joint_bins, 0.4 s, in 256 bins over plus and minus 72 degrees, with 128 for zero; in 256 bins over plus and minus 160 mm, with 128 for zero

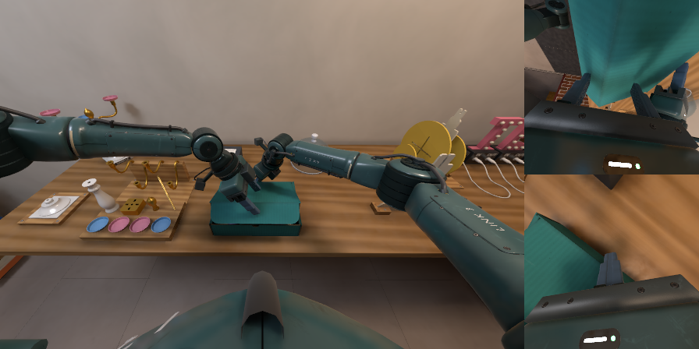R joints 77 12 -89 63 -102 57 3, 610 13 63, 29 32 -90, 76 -65 1, 0. L joints 100 33 -109 105 106 -48 -28, 443 19 145, 3 -48 -88, 100 -2 4, 72. Torso joints 409. Base. Head 0 41. Camera 113 0 525, 75 0 -66, 0 -100 0

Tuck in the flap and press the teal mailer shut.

128 128 128 128 128 128 128 3 130 129 126 132 117 133 134 146 128 128 128 128 128 128
